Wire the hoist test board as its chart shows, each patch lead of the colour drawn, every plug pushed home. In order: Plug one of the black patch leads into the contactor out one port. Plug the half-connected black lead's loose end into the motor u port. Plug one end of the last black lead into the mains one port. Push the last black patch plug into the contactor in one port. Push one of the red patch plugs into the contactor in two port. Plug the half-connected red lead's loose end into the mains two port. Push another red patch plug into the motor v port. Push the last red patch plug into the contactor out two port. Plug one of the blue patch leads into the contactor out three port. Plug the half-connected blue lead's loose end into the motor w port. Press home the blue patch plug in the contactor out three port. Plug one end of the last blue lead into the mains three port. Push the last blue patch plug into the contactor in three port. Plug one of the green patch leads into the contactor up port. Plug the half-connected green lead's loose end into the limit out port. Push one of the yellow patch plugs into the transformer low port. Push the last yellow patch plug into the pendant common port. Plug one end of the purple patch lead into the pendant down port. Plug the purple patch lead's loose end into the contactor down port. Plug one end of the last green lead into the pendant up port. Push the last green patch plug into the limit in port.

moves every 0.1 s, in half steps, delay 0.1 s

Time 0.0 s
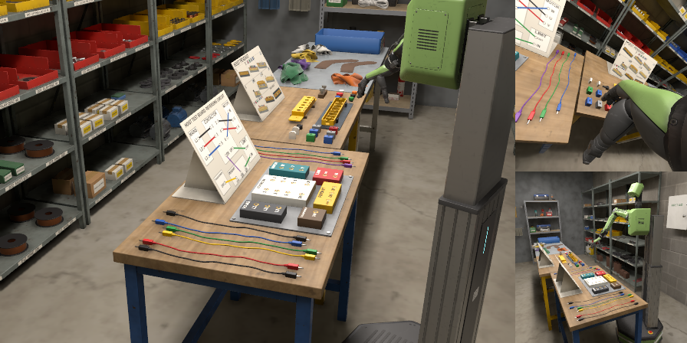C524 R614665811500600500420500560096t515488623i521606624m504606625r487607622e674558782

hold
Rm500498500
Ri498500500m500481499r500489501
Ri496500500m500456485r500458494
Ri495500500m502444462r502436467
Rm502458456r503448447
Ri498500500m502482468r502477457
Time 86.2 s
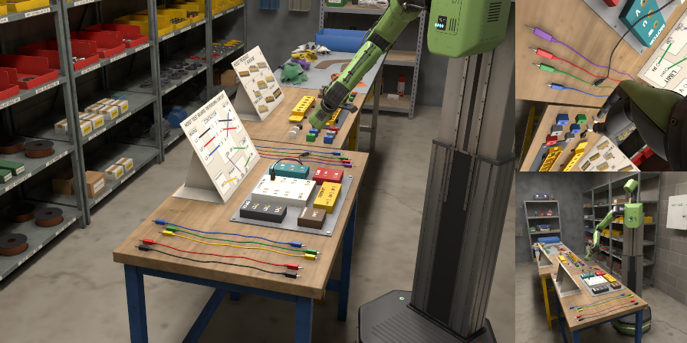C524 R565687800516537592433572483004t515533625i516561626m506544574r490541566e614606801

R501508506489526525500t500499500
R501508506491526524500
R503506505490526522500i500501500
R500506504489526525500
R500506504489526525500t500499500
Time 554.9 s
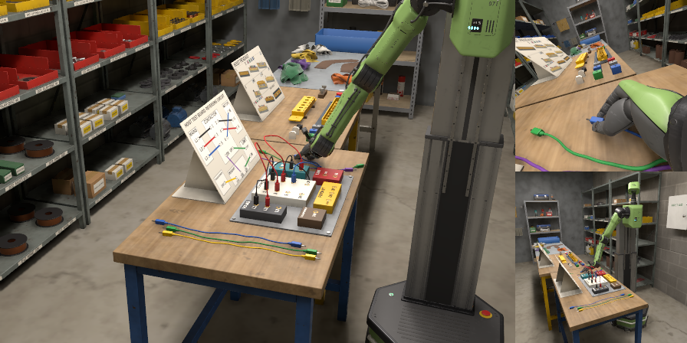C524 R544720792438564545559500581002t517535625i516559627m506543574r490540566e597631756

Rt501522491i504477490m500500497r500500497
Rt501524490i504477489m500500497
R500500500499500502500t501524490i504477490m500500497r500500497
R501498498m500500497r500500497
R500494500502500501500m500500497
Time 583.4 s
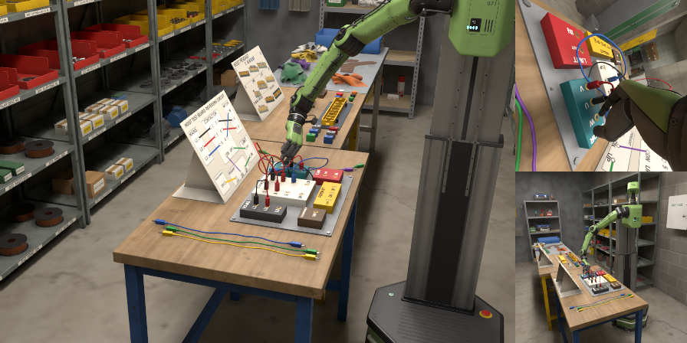C524 R527708754452587492518501402013t514528624i515568624m507544574r490541566e584605781

R508502470499498502500i498519501
hold
R503502487500498503500i500506501
R502502491500498503500i501502500
R505502491500496503500i501499500
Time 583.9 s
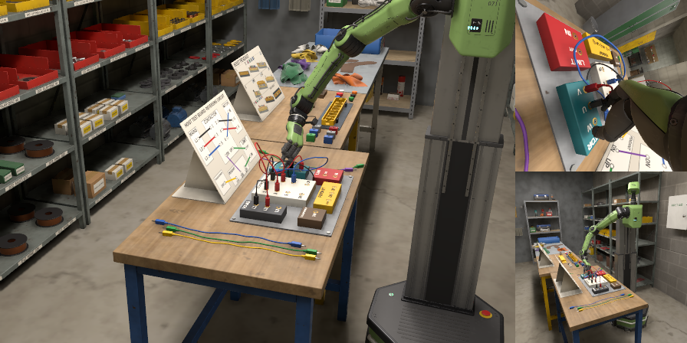C524 R527708751452587490520500402019t515528624i513580626m507544575r490541566e584605780

R505502491500496503500i501497500
R505502491500496503500i501496500
R505502494500496503500i501496500
R505502496499494504500i501496500
R504502498499494504500i501496500
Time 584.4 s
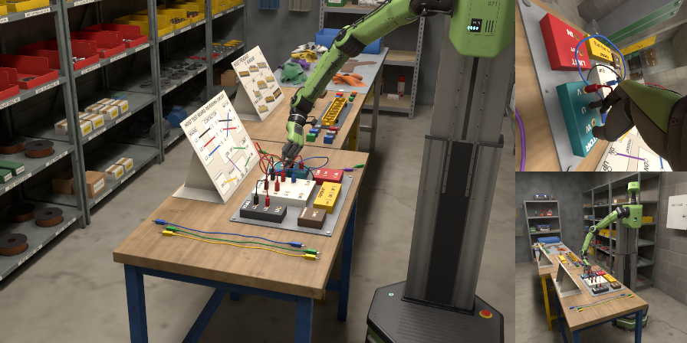C524 R528708750450586488523500403015t515527624i514572626m507544575r490541566e584606780

R505502496501494506500i501496500
R505502496501494506500
R507502498499494504500i501498500
R506502499499494504500i501498500
R507502500499494504500
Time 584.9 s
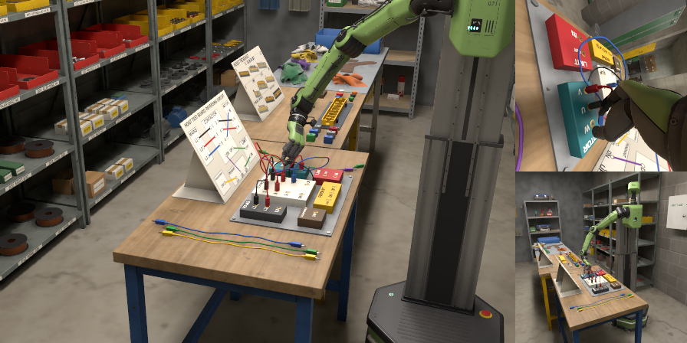C524 R528707750448584484528500404012t515528624i515567626m507544575r490541566e584606780

R507500500499494504500
R507500500499494504500
R507500500499494504500i501500500
R509500502498494506500
R510500500499494504500
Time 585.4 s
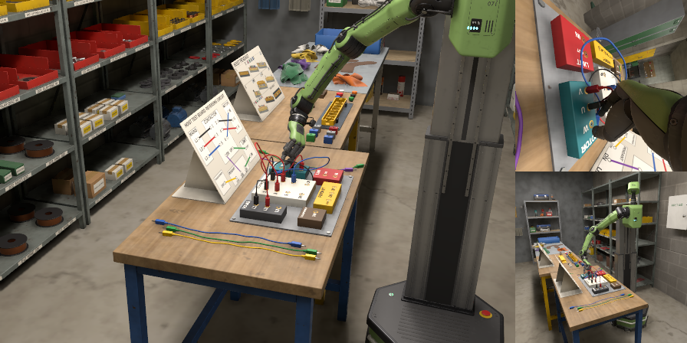C524 R528707750446582481533500406012t515528624i515566626m507544575r490541566e585607780

R510500500499494504500
R509500502499494504500
hold
R509500502500496503500
R509500502499496504500i501501499
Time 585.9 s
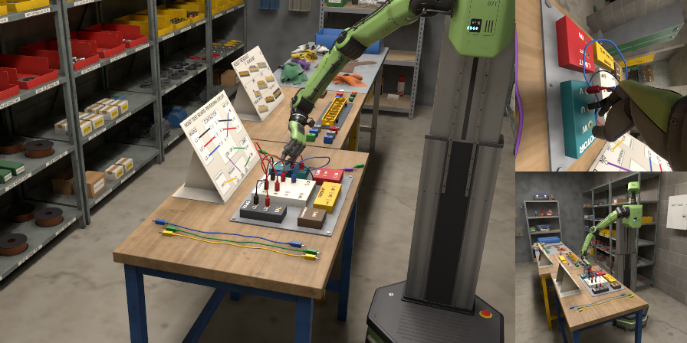C524 R528707750444580478536500407012t515528624i515566626m507544575r490541566e585607780

R509500502
R509500502499498502500
R510500500i501502500
R510500500499498502500i501502501
hold
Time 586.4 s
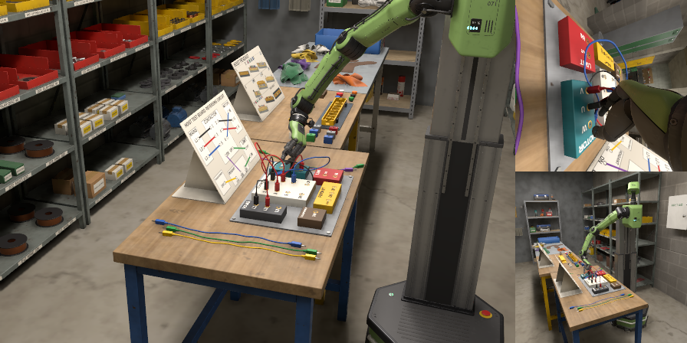C524 R528707750443579477537500407012t515528624i515565625m507544575r490541566e585608780

hold
hold
hold
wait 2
R507500500
hold
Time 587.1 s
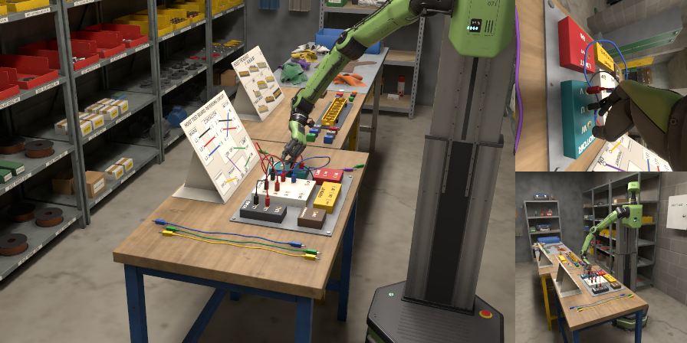C524 R529706750443579477538500407012t515528624i515566625m507544575r490541566e585608780

hold
R504500501
hold
Ri501501500
hold
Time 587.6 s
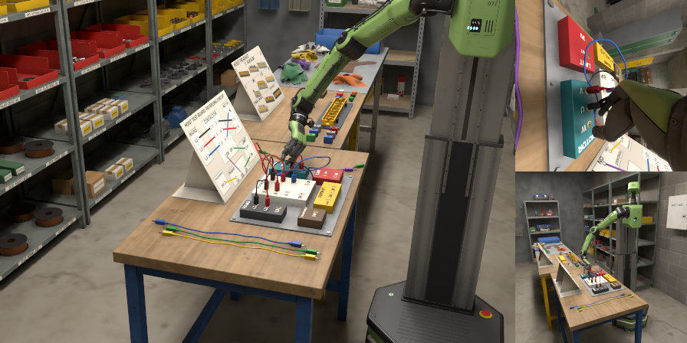C524 R528706750443579477538500407012t515528624i515566625m507544575r490541566e585608779

R503502500
R503502500502500501500
R503502500
R503502500500502500500
R500502500
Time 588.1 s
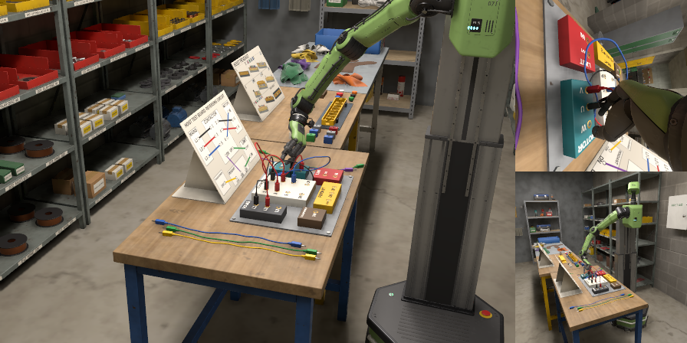C524 R528706750443579477537500407012t515528624i516566625m507544575r490541566e585608779

hold
R500502500i500501500
R500504500502502501500
R498504499
Ri500500501
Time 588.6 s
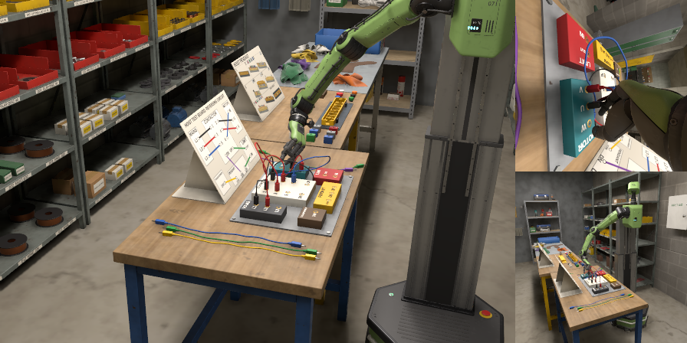C524 R528707750443579478536500407013t515528624i515567625m507544575r490541566e585608779

R498504499500502500500
R497504500
R497504500i500499500
hold
R497504500502502501500i500498499
